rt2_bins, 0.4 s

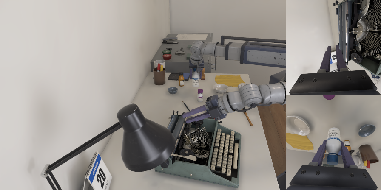R 204 -693 100, -27 -35 -90, 79 -62 0, 43. L 628 -254 197, 55 -68 -49, -31 38 -87, 15. Camera 1157 388 727, -42 -78 -45, -86 51 -8

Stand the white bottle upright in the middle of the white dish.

0 82 161 128 129 129 76 144 128 128 128 128 128 128 208
